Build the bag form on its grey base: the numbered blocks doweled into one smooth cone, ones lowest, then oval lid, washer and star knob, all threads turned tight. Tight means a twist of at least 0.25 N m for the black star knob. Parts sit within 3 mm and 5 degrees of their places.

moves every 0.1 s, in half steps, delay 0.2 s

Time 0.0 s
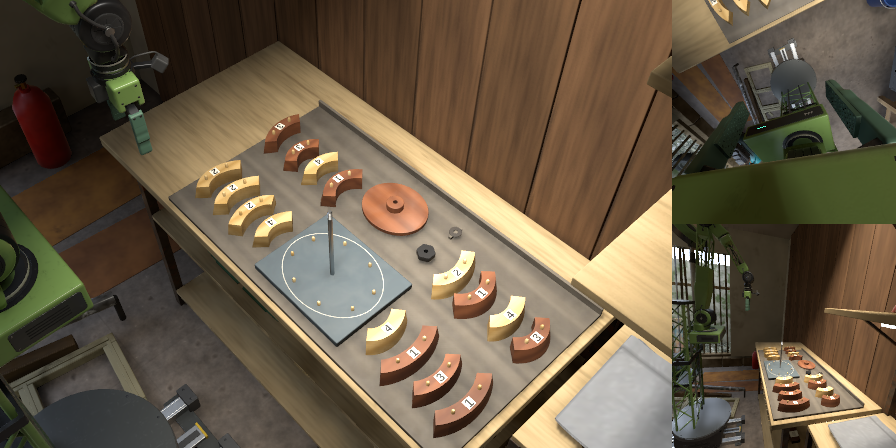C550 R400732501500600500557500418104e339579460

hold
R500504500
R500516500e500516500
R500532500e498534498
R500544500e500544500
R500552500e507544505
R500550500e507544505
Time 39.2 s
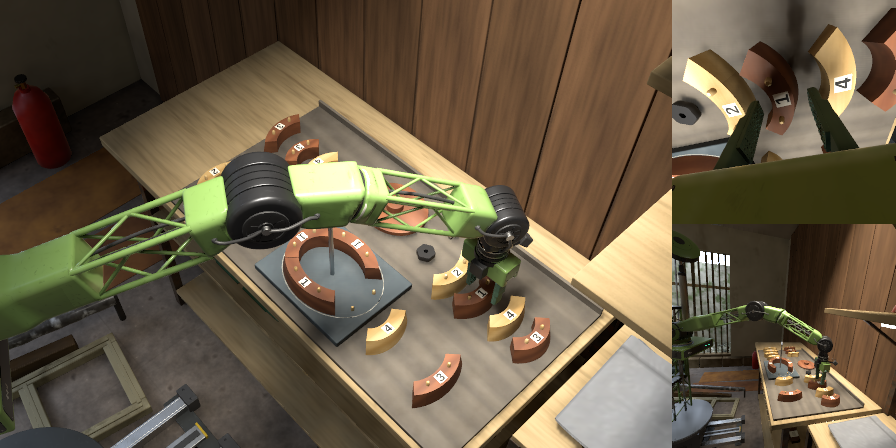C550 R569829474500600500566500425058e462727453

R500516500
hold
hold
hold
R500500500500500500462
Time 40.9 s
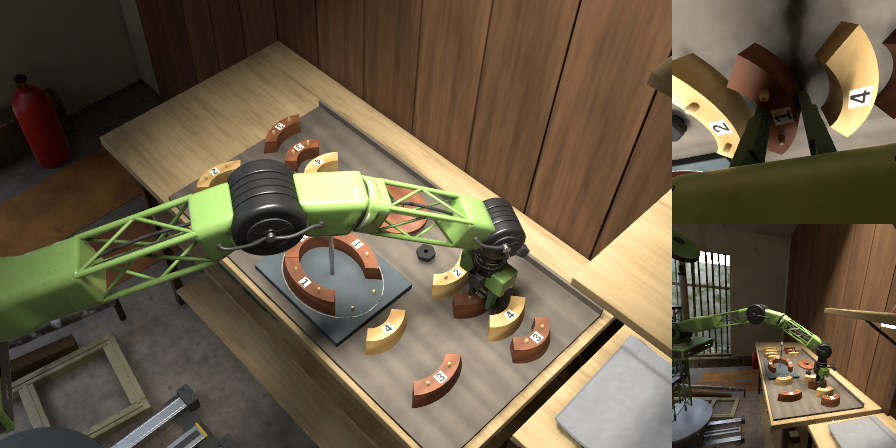C550 R569836474501600500566500425036e463731453

R459438477
R434436473
R412450476
R393466483
R376476497
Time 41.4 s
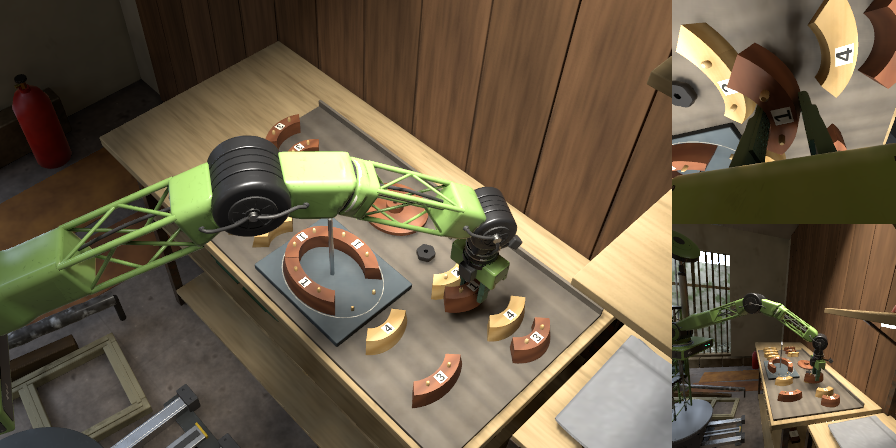C550 R561823470501600500566499425036e457711450

R365484510
R363496519
R370508523
R388524523501498504500
R414536519
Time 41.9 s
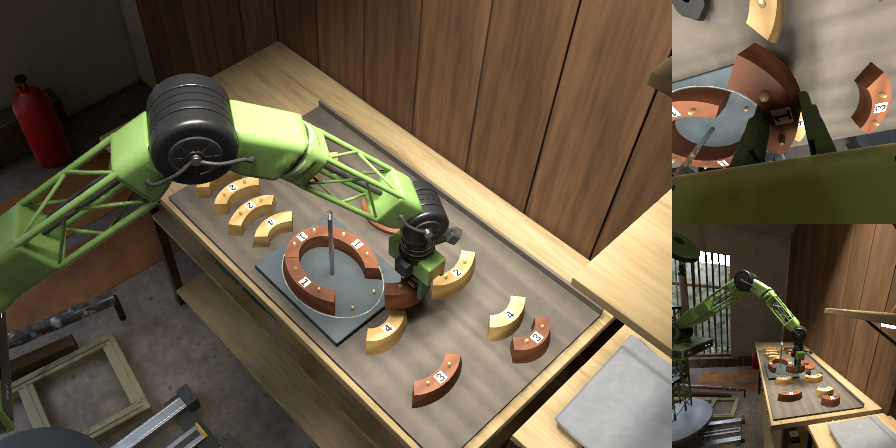C550 R528818469501600500566499425036e440681450

R446542513
R469536509
R488524503
hold
R500502500
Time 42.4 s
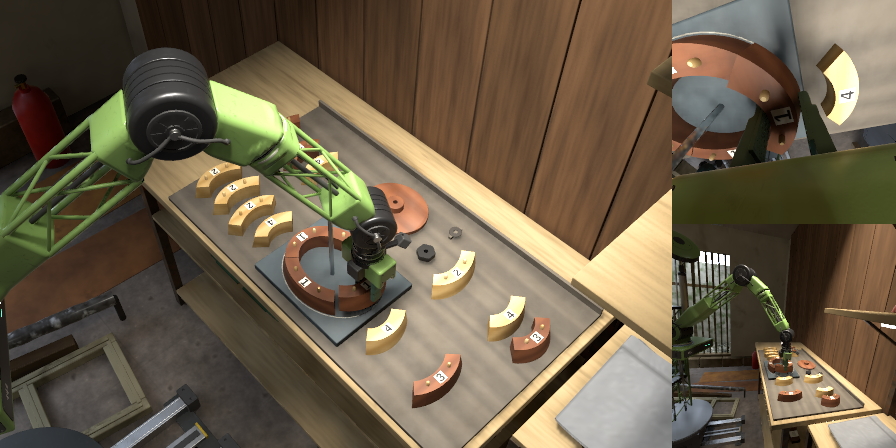C550 R507826473500600500566500425036e434675454

hold
hold
hold
R500500500
R499502502
R497504505
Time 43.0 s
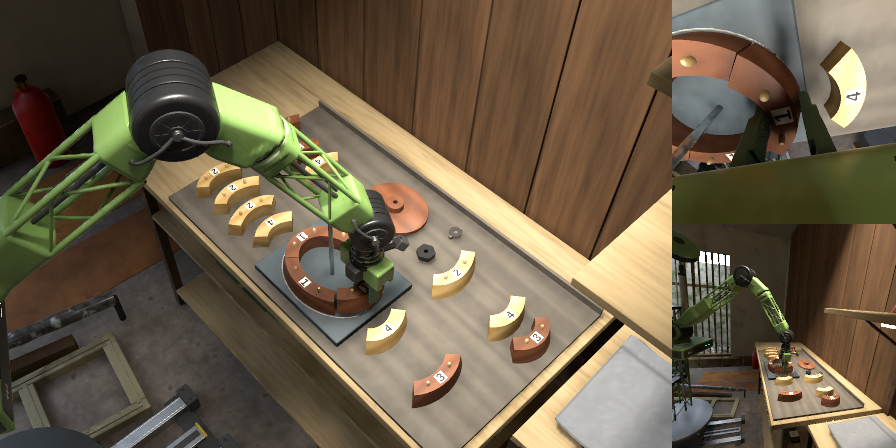C550 R507828473500600500566500425036e435676454

R495506505498498499500
R497508503
R499510502500500500500
R500510502
R500510502
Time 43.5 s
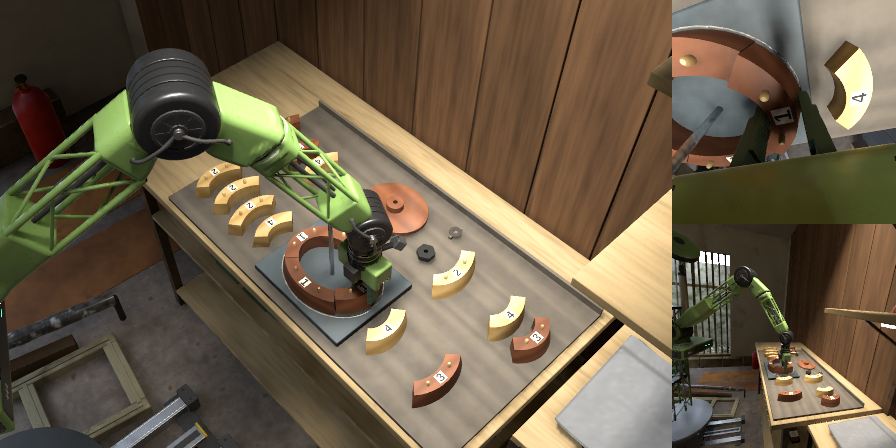C550 R506829474500600499567499426036e435676456

R500510500
R500512500
R500510500
R500510500
R500512500
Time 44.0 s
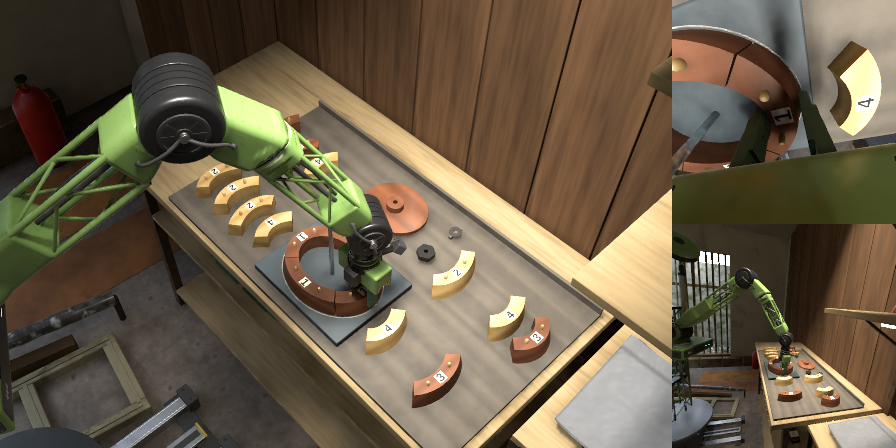C550 R506832474500600500567499425036e436678456

R500500500500500500500
hold
hold
hold
hold
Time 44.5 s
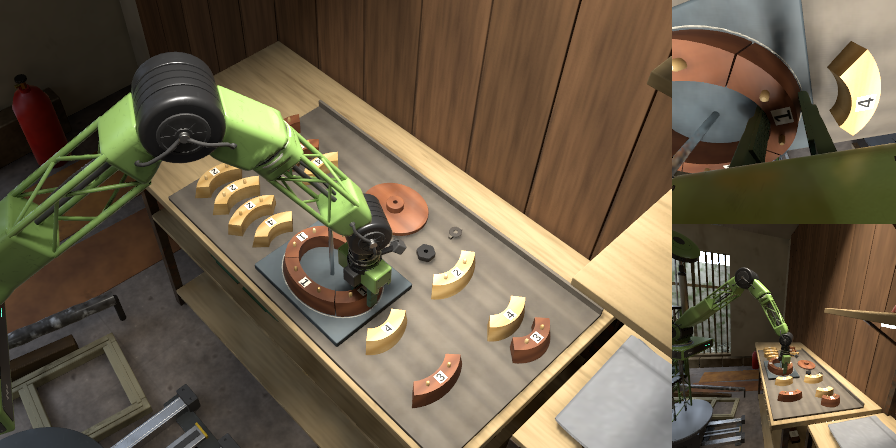C550 R506832474501600499567499425036e436678456

hold
R500500500500500500522
R500500500502500501500
hold
R500500500500500500500
hold
R500496500
R500492500
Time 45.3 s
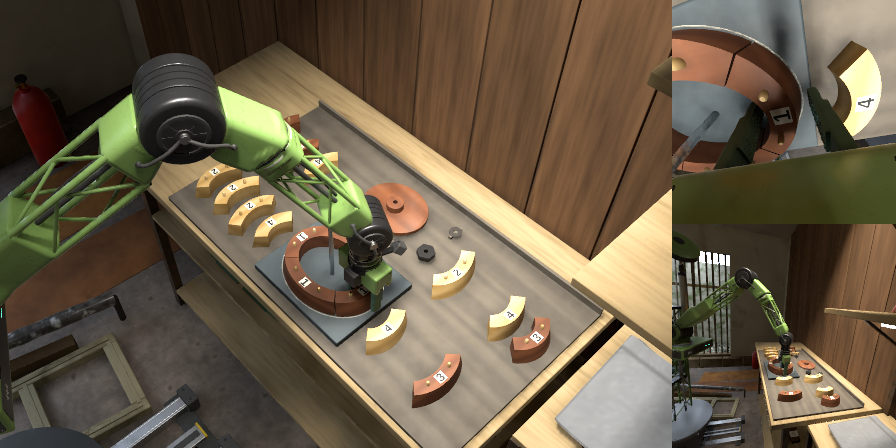C550 R506832474500600500567500425058e436679456

R504476501
R511458503
R533442509
R557438515500498500500
R590452523
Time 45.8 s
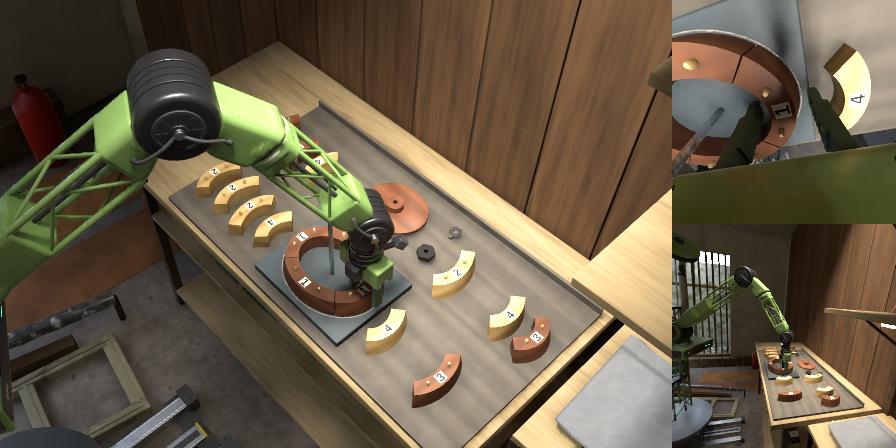C550 R507827474500600500567500425058e434676456

R614470530
R627494533500498500500
R630506534
R623518532
R609528527
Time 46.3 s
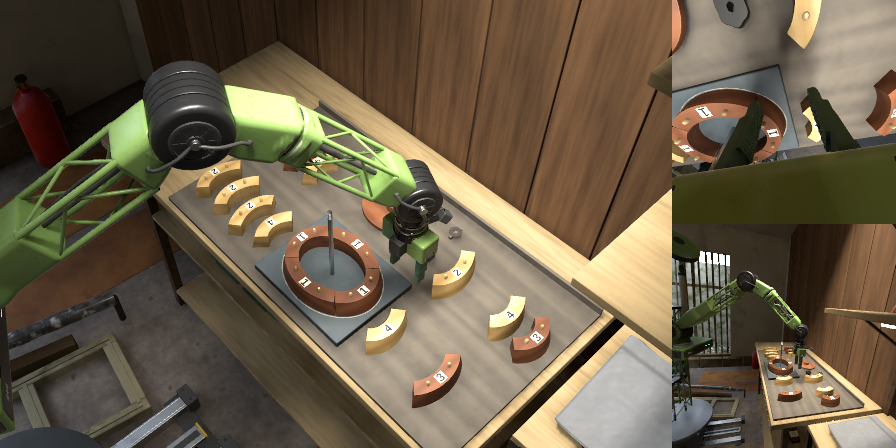C550 R532816481500600500568500426058e441686457

R581534520
R551536514
R525528508
R511518503
R502508500
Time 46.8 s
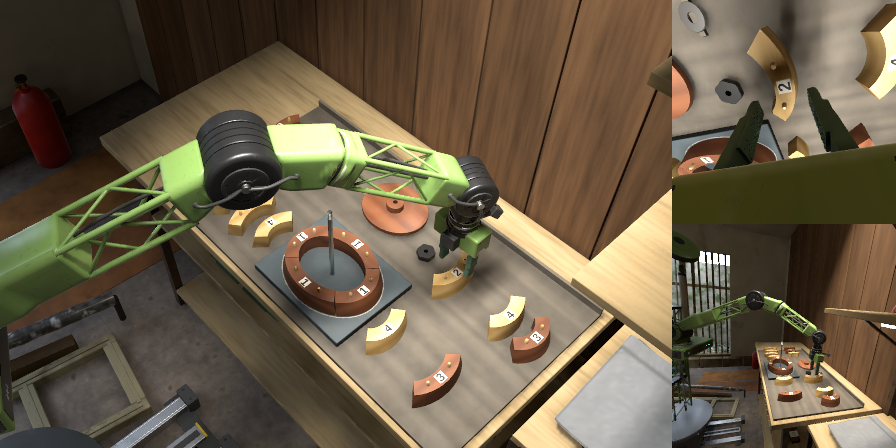C550 R556823488500600500568500427058e455712461

R500504500500498500500
hold
hold
R500516500
R500532500
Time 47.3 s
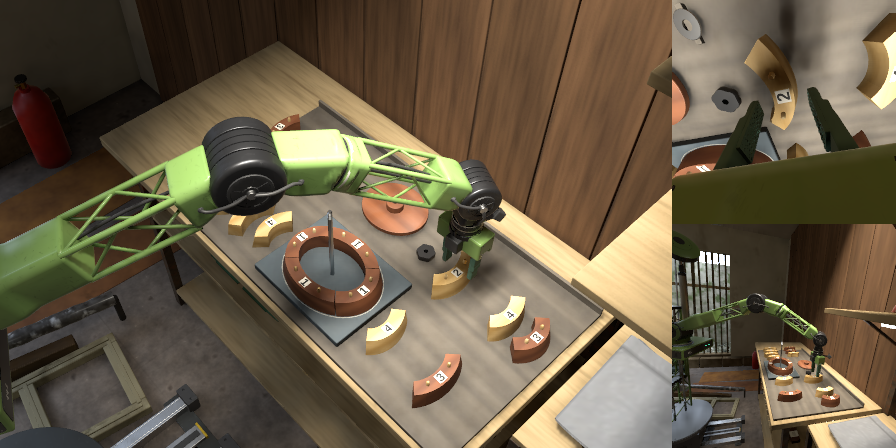C550 R558825488500600500569500427058e456715461

R502544500
R500544500
R500538500
R500528500
hold
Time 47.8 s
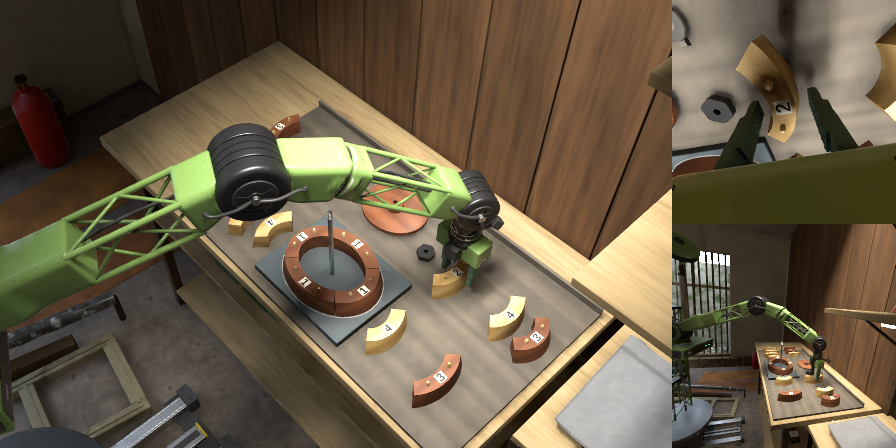C550 R558833488500600500569500427058e457719462

hold
hold
hold
R500500500502500500462
hold
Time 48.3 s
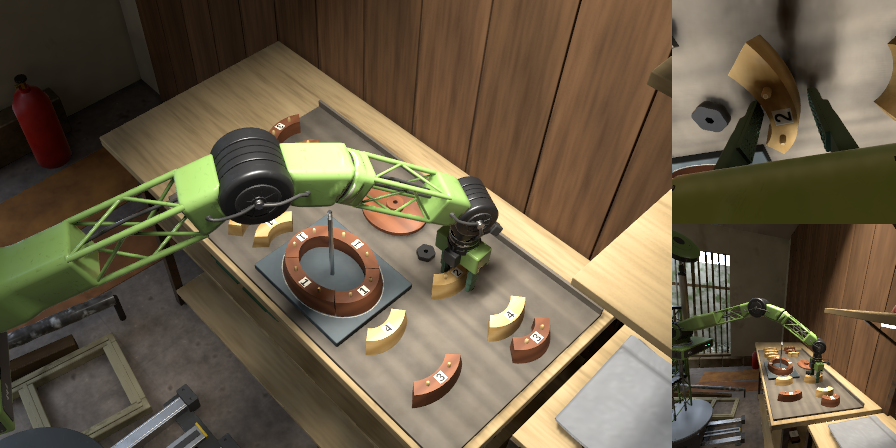C550 R558837488500600500569500427058e458721462

hold
hold
hold
hold
hold
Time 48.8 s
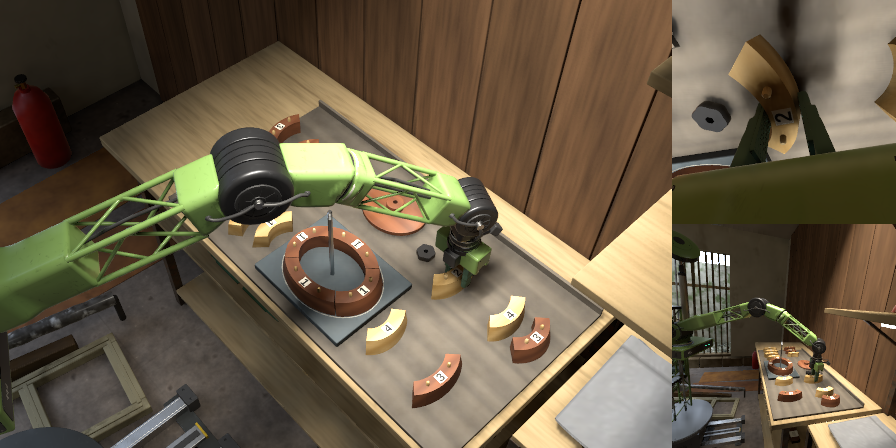C550 R558837488500600500569500427034e458721462

R500498500
R498492500
R494480501500498500500
R486468501500492500500
R466456502498482500500
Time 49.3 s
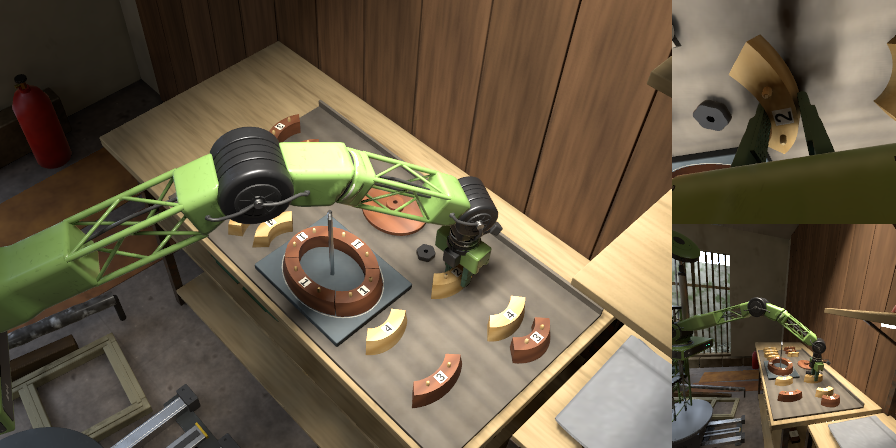C550 R557836488500600501569500427034e458721462

R439448502498468500500
R411442505500452500500
R390446506500442500500
R378454507500436502500
R376462505499434502500
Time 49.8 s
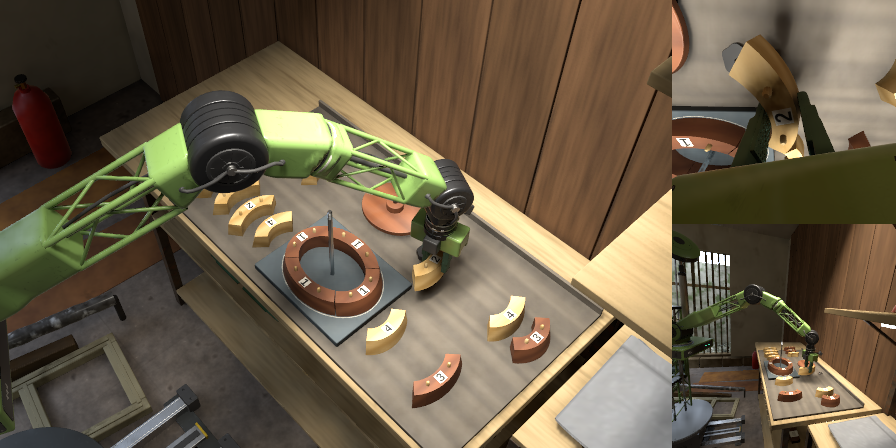C550 R542823489501600500587499450034e449702462

R388476504499440502500
R405488507500450502500
R435502503500464502500
R463508501500478502500
R484508500
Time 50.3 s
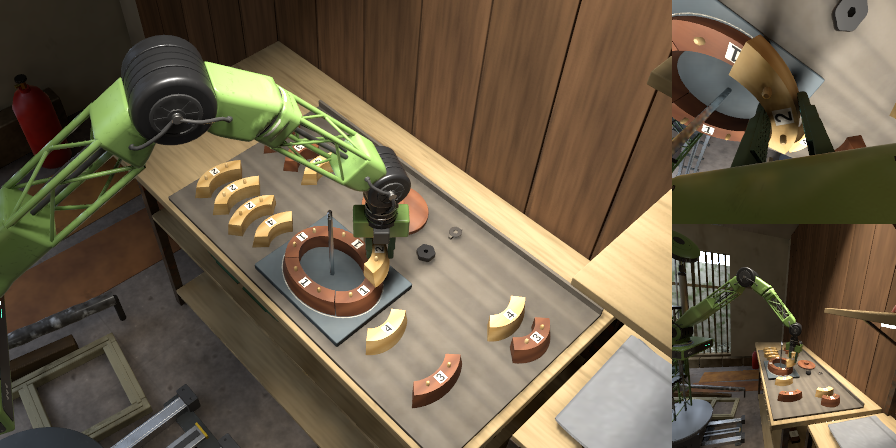C550 R513816490501600500600499501034e432676463

R494504501500498500500
hold
hold
hold
hold
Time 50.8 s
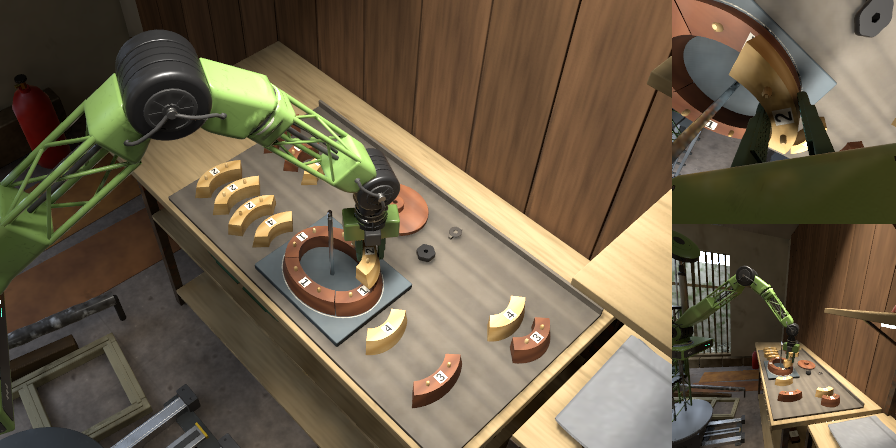C550 R510818490500600500600500508034e431674464

R500500500
R500502498
R498504499
R498506499500498500500
R498508500
R498510500
R498512500
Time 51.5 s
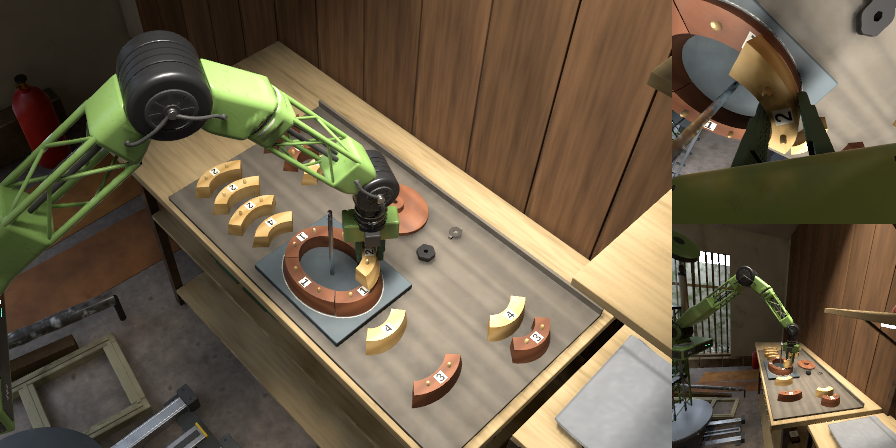C550 R509819490500600500600500508034e431674464

R500512500
R500512500
R500510500
R500510500
R500512500
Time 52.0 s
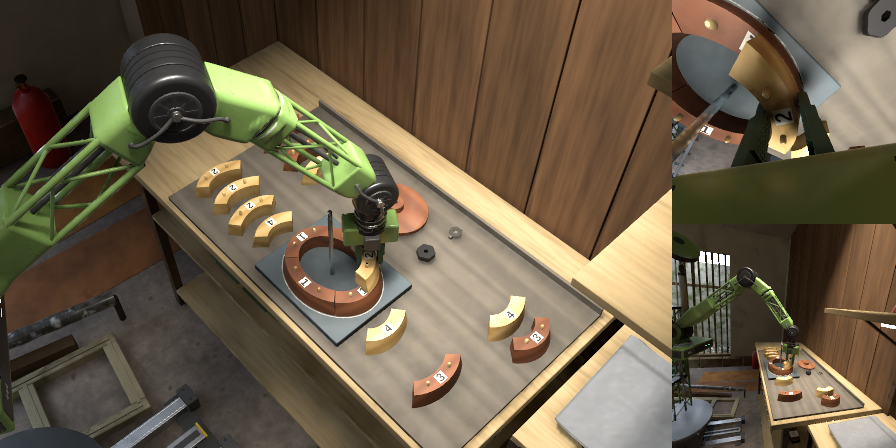C550 R509822490500600500600500509034e432676464

R500514500
R500500500
hold
hold
hold
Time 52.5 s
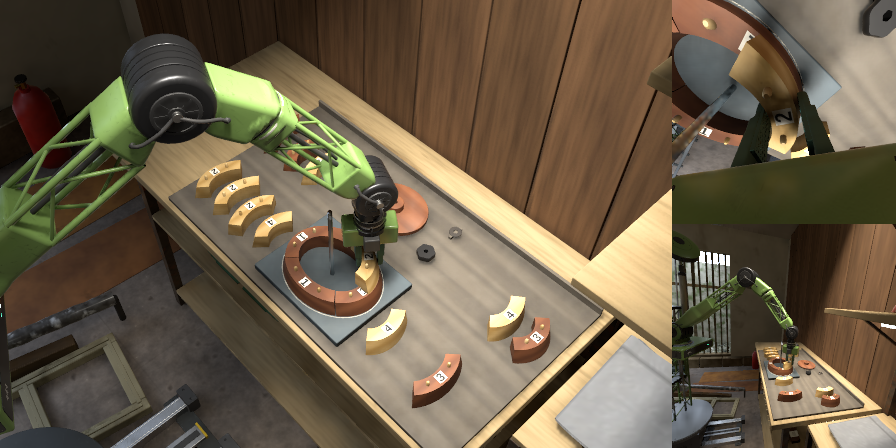C550 R509822490501600500600499509034e432676464

hold
hold
R500502500500500500524
R500500500
hold
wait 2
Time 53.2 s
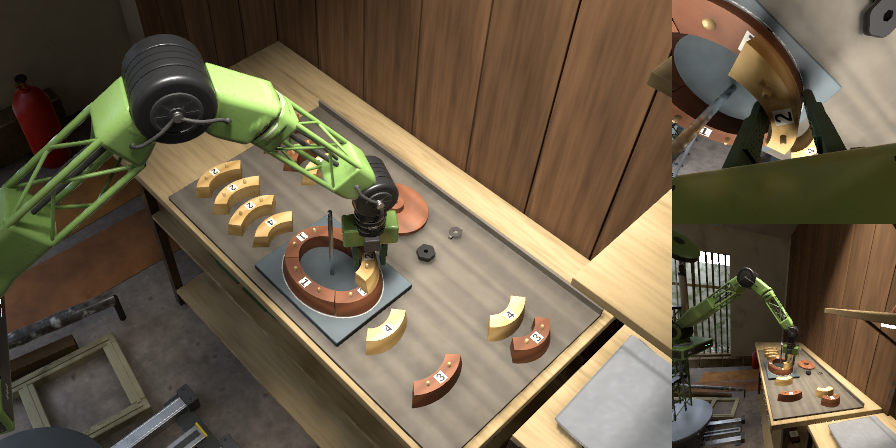C550 R509822490500600500600500509052e432676464

hold
R500498500
R500494500
R500484502500502500500
R503466505500504500500
R506446517500508500500
R509432537500518500500
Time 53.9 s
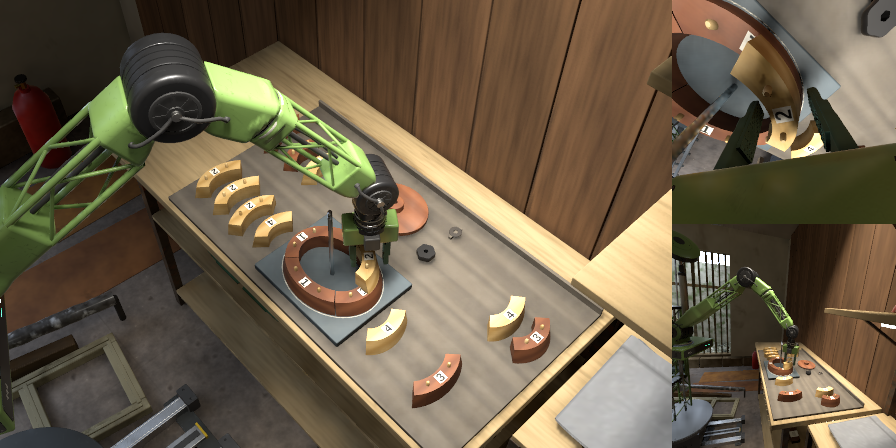C550 R509820490500600500600500508058e431674464

R508430558500528500500
R498440579500538500500
R481458591500548500500
R455482595500552500500
R434506586500552500500
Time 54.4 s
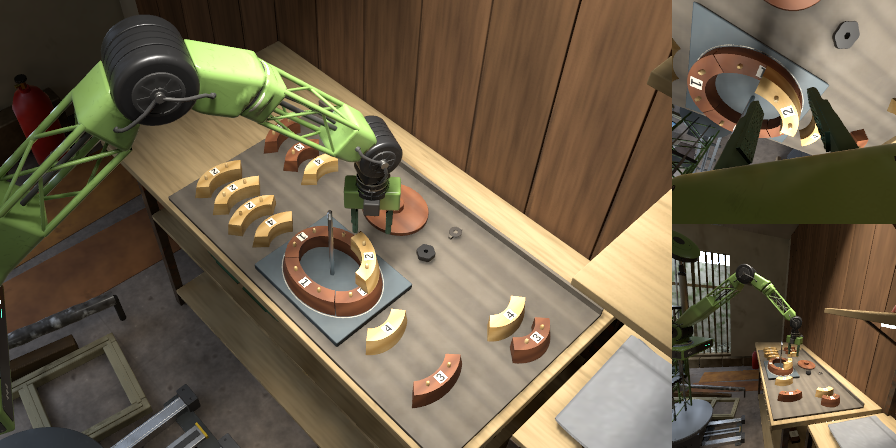C550 R510804502500600500599500488058e425670469

R417528575500554502500
R407542568500554502500
R401548559500554500500
R397548552500554500500
R398548547500552500500
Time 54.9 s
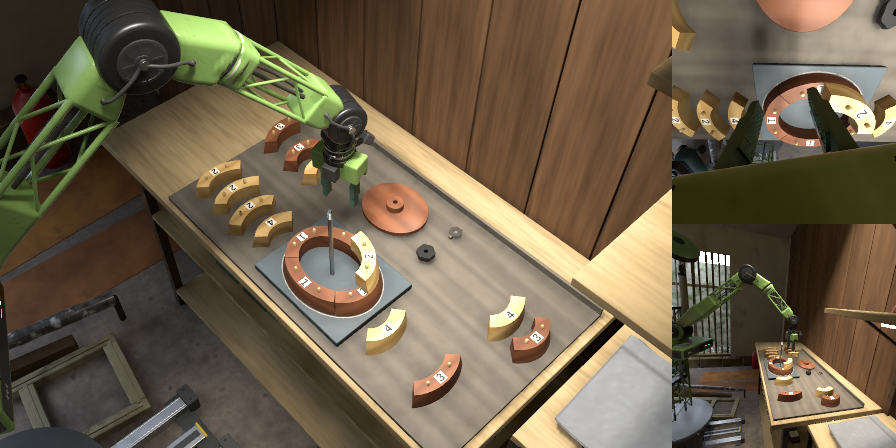C550 R492807524500600500581500442058e416667483

R411546542500546500500
R429540531502536500500
R451530520502524501500
R474520510500514502500
R489510507
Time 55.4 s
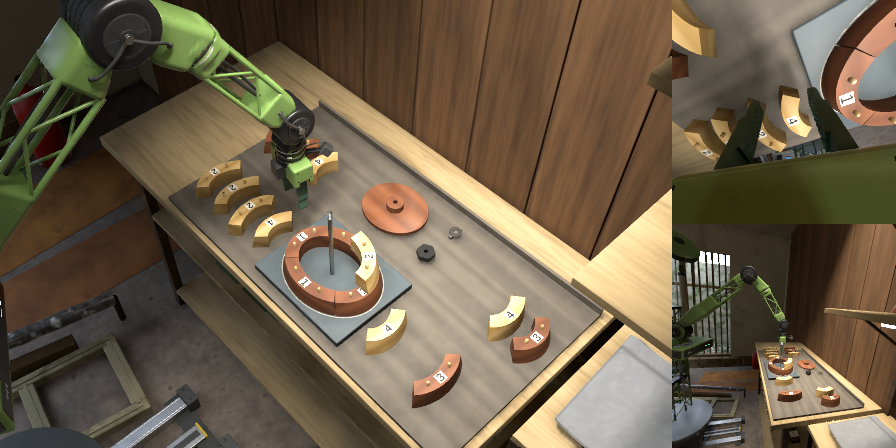C550 R467820536501600500548499412058e408666495

R497504503
hold
hold
hold
B497499508
B492497524
